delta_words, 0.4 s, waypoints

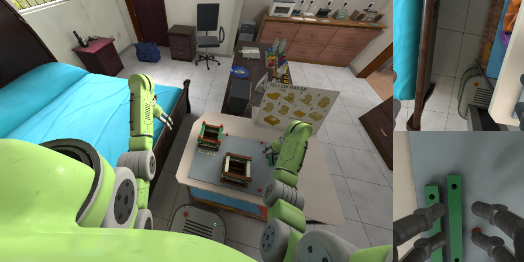R 452 723 336, 0 100 0, -97 0 23, 28, tips 18 -22 147, 18 22 147, -18 22 146, -18 -21 146. L -214 563 442, 0 100 0, 100 0 -9, 126, tips 18 74 147, 18 -74 147, -18 -74 147, -18 74 147. Base. Camera 777, 0 81 58, 100 0 0

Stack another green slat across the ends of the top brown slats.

R left 4 down 20 near 1 close 1i500500500m500500500r500500500 L right 0 B500500500
